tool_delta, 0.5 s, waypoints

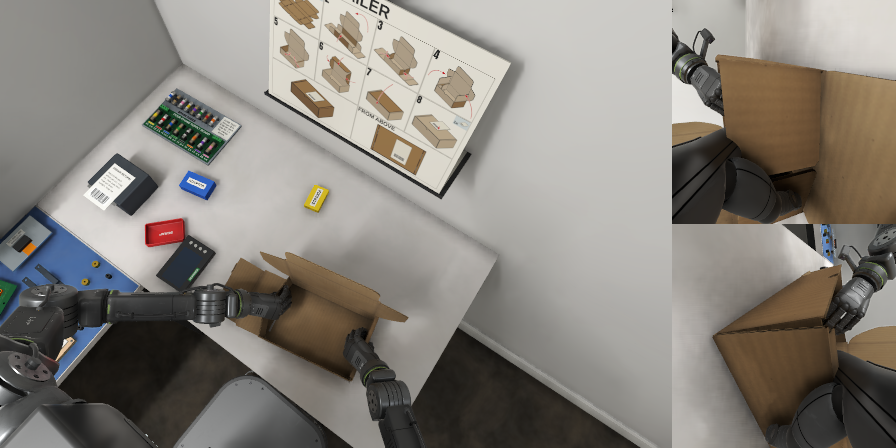R 66 1089 125, 30 81 51, -89 4 46, 11, tips 10 25 104, 17 49 105, 4 49 104, -11 49 102, -23 49 92. L -136 1086 238, 33 71 62, -85 -5 52, 0, tips 12 -32 105, 18 -43 105, 3 -44 105, -11 -43 102, -24 -42 92. Base. Camera 1112, 0 93 37, 100 0 0

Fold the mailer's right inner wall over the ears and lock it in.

R498498504500500500497t501503499i500501500m500501500r500500500l500500500 L499498504500499500500t503487496i499505498m500502499r500502499l502503499 B500500500
